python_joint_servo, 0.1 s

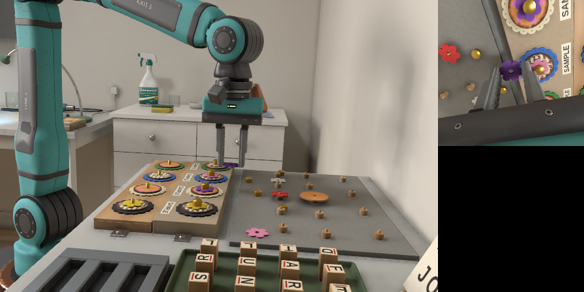R joints 9 -4 114 0 70 -111, 591 -80 69, 0 0 -100, -98 -22 0, 29. Camera 847 -838 264, -34 92 -21, 93 36 3
arm.servo_j([0.153, -0.074, 1.987, 0.006, 1.224, -1.943])
arm.gripper.move(0.029)

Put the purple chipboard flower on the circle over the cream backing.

arm.servo_j([0.256, -0.148, 2.057, 0.001, 1.228, -1.949])
arm.gripper.move(0.024)
